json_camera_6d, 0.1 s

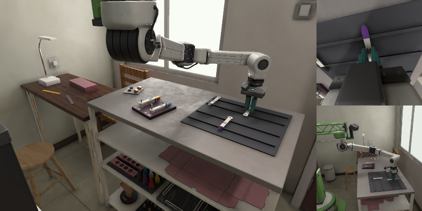R 438 15 974, 1 90 44, 78 27 -56, 15. Base. Camera 1321, -1 -90 -44
{"arm": {"position": [0.438, 0.015, 0.974], "rotation": [0.624, -0.348, 0.699, 0.781, 0.266, -0.565], "gripper": 0.015}, "base": [0.000, 0.000, 0.000]}

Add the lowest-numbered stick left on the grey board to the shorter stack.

{"arm": {"position": [0.437, 0.004, 0.969], "rotation": [0.624, -0.348, 0.699, 0.781, 0.267, -0.564], "gripper": 0.010}, "base": [0.000, 0.000, 0.000]}
